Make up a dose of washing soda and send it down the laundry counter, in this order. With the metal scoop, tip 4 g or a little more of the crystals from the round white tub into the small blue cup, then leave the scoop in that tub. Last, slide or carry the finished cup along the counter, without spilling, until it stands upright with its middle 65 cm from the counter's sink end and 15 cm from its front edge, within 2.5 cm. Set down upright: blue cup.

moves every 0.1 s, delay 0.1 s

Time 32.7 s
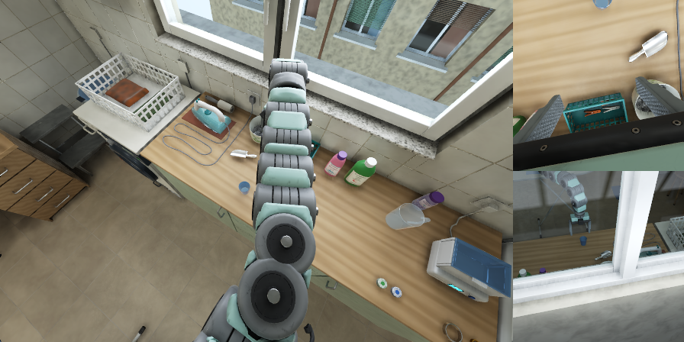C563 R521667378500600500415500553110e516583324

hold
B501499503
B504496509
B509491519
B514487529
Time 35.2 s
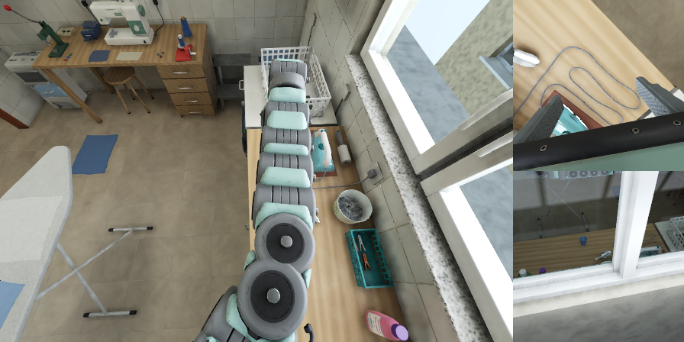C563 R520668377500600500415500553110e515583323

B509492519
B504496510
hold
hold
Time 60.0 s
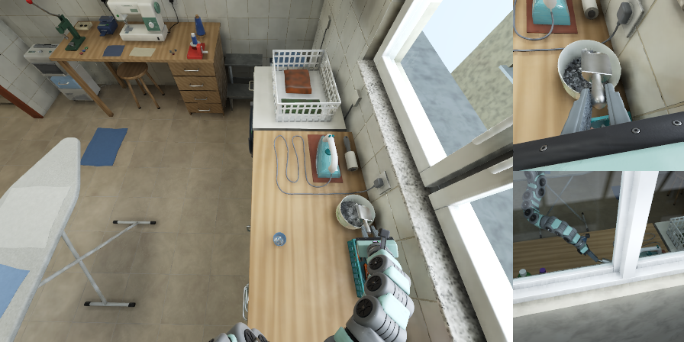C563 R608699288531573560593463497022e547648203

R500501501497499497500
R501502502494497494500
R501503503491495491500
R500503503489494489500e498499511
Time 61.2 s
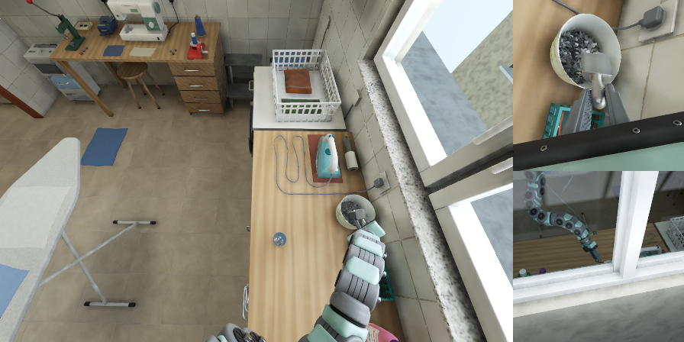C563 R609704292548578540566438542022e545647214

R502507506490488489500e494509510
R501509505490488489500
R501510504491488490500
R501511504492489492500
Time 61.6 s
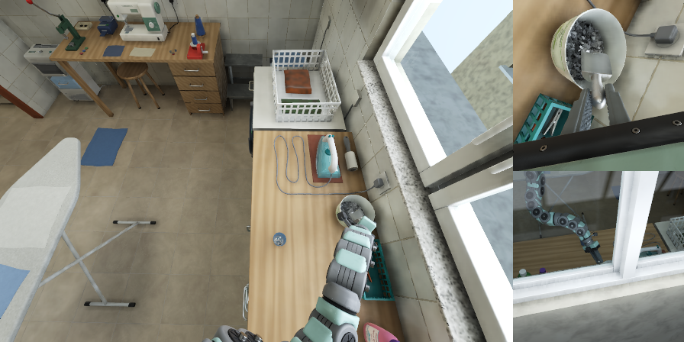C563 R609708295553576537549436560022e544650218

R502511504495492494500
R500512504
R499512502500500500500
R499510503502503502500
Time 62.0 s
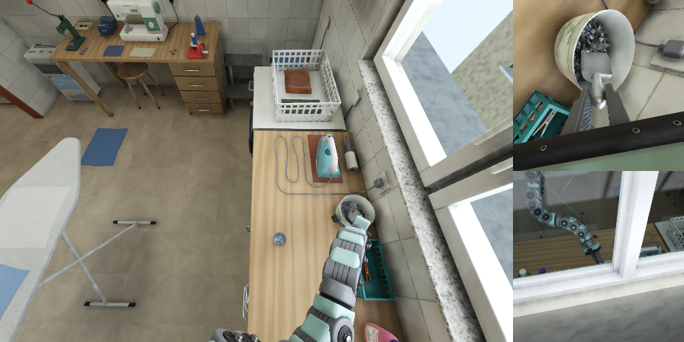C563 R610713296555574538536438570022e543652220

R499507505505505504500
R498505506506507505500
R498504507507508506500
R497503508507508507500
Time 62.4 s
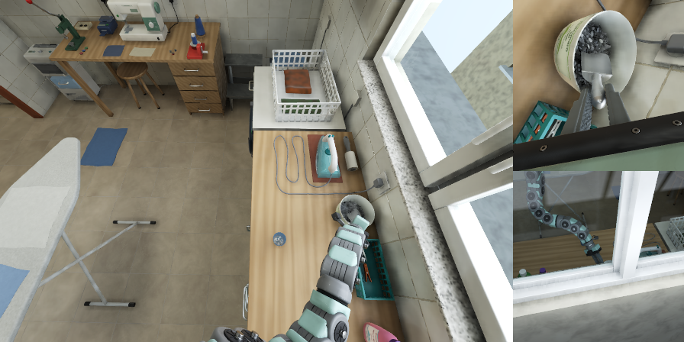C563 R610716298555574538543436563022e541655222

R498502505506509509500
R498500503505511512500
R498500502504512513500
R499499502504512513500
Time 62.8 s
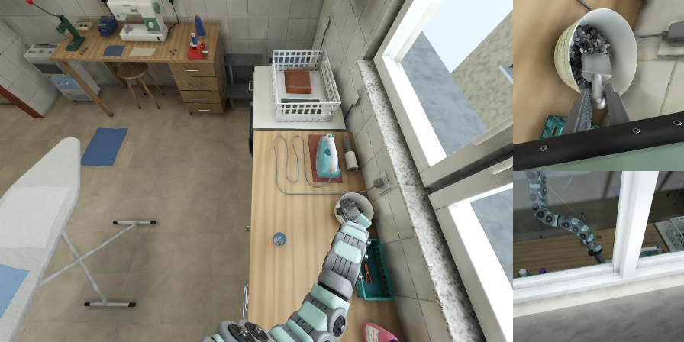C563 R609717300549579536562439548022e542656226

R499500502504513513500
R498500502505513512500
R499500501505512512500
R499500502505512513500
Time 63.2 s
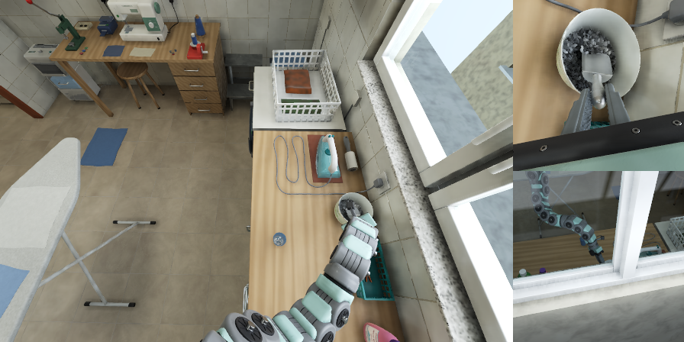C563 R608717300542585533579448534022e544655231

R499499502504512513500
R498500500504512513500
R498501500505512513500e513493505
R499501499505511512500
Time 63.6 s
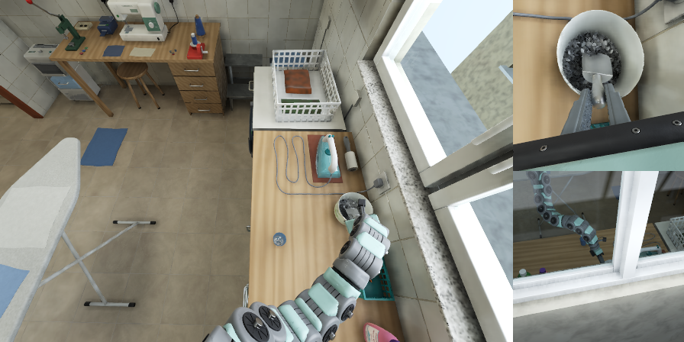C563 R608717301529590533593465513022e548653236

R499500498507509510500
R498498497511507507500
R499497495513505504500
R498497494515503502500
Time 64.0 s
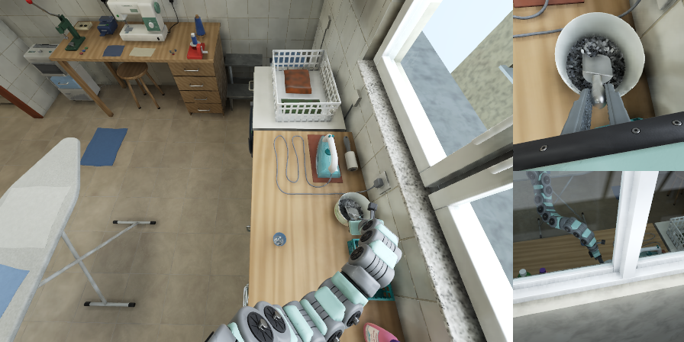C563 R607716300522589540597477498022e551652233

R499494494515501499500
R500491493515500496500
R500489492515499494500
R500489492516498493500
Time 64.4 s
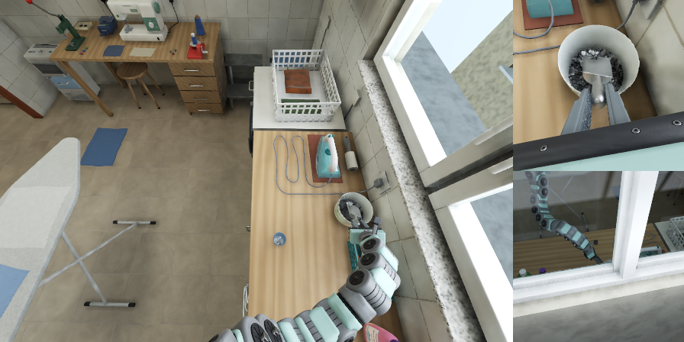C563 R607714298524580555597476492022e547658221

R500489494515498492500
R501489495514499492500
R499493496511499494500
R501495497509500496500
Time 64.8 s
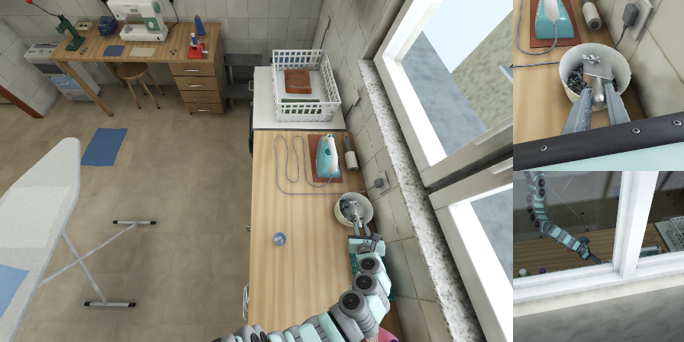C563 R607710295530563571594468488022e539664210

R501496499505500498500
hold
hold
hold
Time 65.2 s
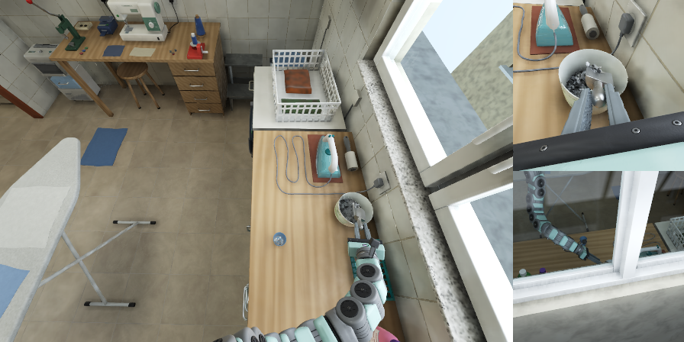C563 R607708294532557576593466486022e536667208

hold
hold
hold
R500498500501500498500
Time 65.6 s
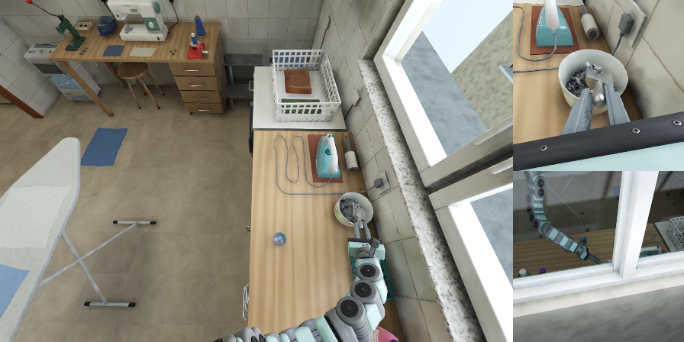C563 R607708294532557576593466486021e536667208

R499496498502499496500
R498494497504498493500
R498493496505497491500
R496493496506497490500
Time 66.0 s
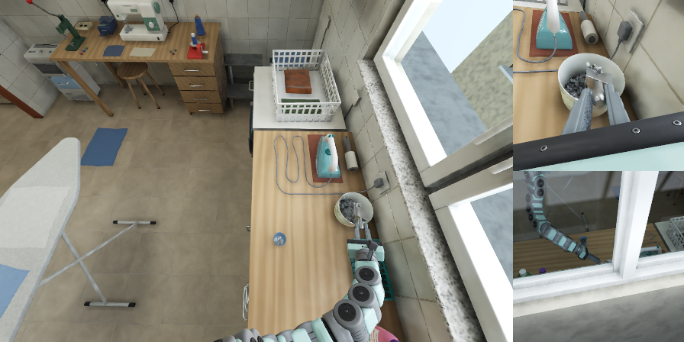C563 R607706293535551578590459486021e534668207

R495493495506497490500
R492494494506496491500
R491494492506496492500
R488495488506496495500
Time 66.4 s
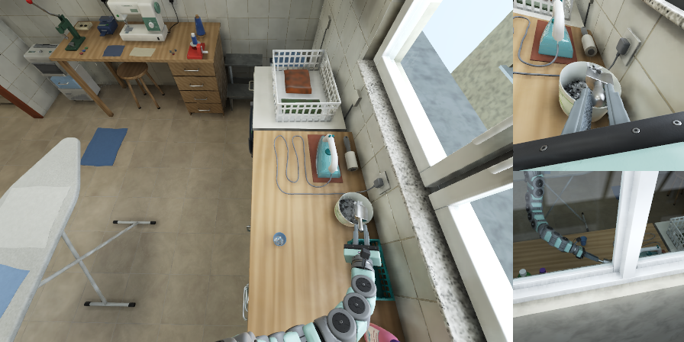C563 R604703291537540584585448487021e528672204

R483496485506495497500
R480497483505493499500
R478499481504493500500
R475500479503492500500
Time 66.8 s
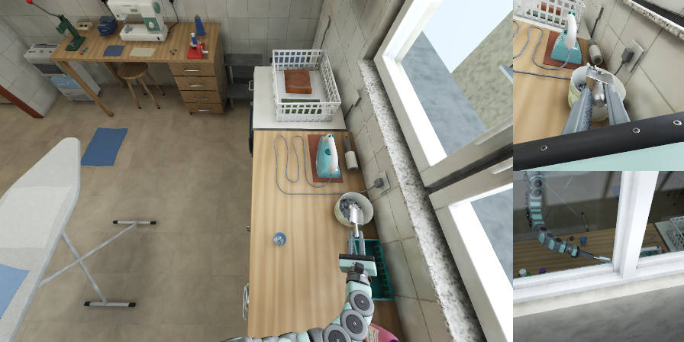C563 R597702284532532589584446490021e522674200

R471501477503490500500
R469501476502489501500
R468502476500489501500
R468502477500489501500
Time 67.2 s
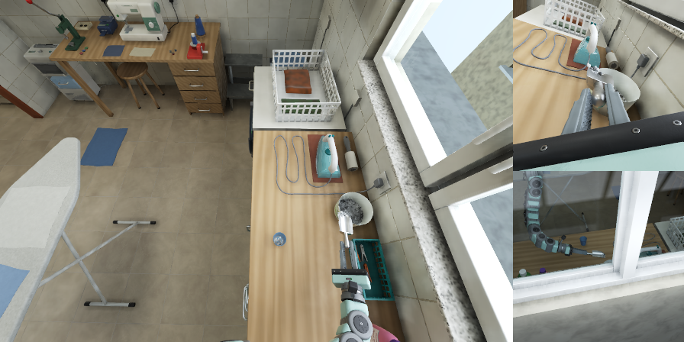C563 R584702274520530593584446499021e517675193

R468502477501489500500
R468502477500489500500
R467503477500489501500e497495480
R468502478500489501500e498495481
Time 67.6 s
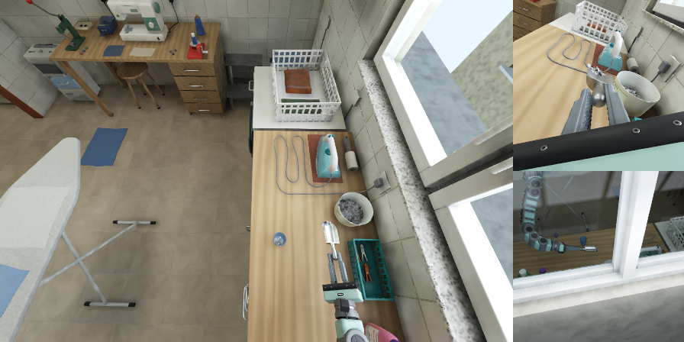C563 R572703266508530595583446510021e513674185

R468503478500488501500
R470503480500489500500
R471504481500490500500
R472507483500491501500e498496487
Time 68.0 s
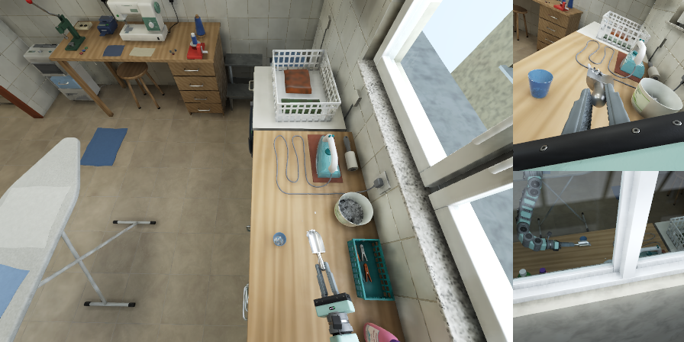C563 R559704257493530595581446523021e511672178

R474508484500491501500e501494486
R477509485500492501500e502493486
R478509486499492501500e502492487
R478509488499492500500e502493488
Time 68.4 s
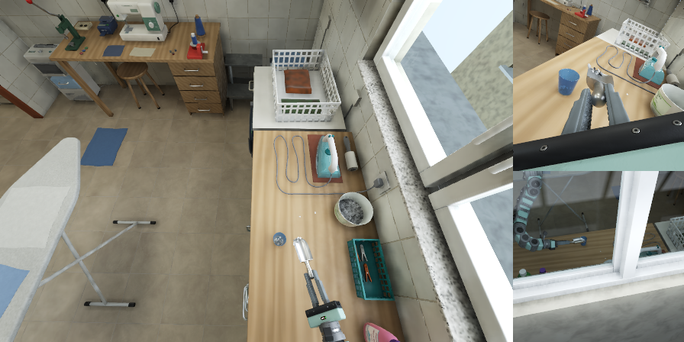C563 R547707250480529594577446533021e510670173

R481507489500493500500e502493490
R485506491500495501500e502494492
R490503494500497500500e502495494
R495502497500498500500e501497497
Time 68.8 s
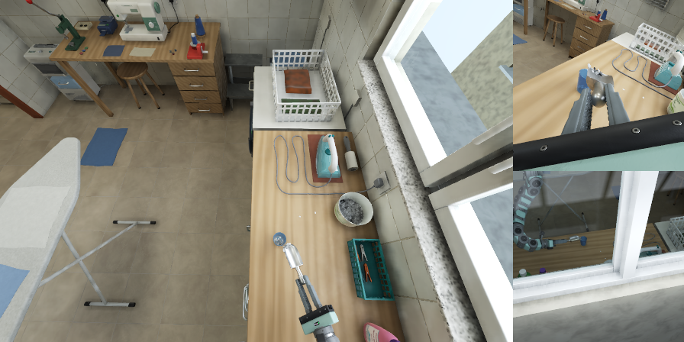C563 R540710246473530592575447539021e511668169

hold
hold
hold
hold
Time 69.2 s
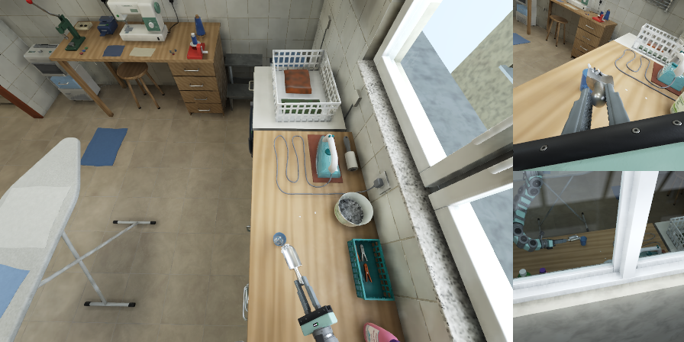C563 R539711245472530591574447541021e511667168

hold
hold
hold
hold
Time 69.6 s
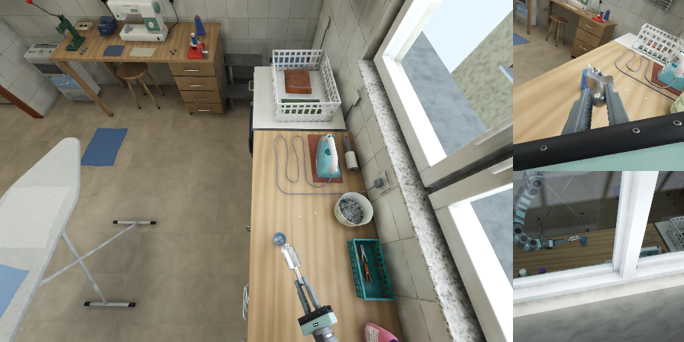C563 R539711245472530591574447541021e511667168

hold
hold
hold
hold
